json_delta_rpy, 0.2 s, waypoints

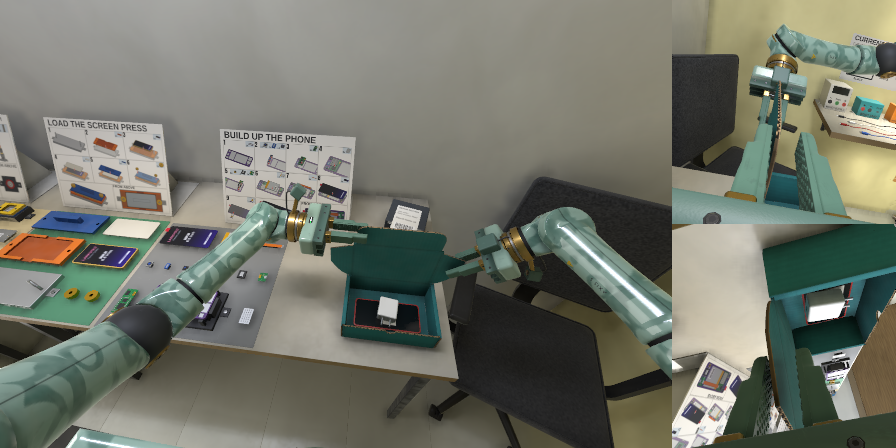R 504 -204 145, 1 71 -71, -100 1 0, 20. L 499 7 237, -1 -100 0, -100 1 0, 20. Base. Camera 123 11 649, 69 9 -72, 13 -99 0

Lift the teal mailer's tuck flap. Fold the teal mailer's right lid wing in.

{"right": {"position": {"x": 0.2, "y": 0.6, "z": 0.3}, "rotation": {"roll": 0.0, "pitch": 0.2, "yaw": 0.0}, "grip": 0.15}, "left": {"position": {"x": -0.4, "y": -0.2, "z": -0.5}, "rotation": {"roll": 0.0, "pitch": -0.1, "yaw": 0.0}, "grip": 0.16}, "base": {"forward": 0.0, "left": -0.1, "turn_left": 0.0}}
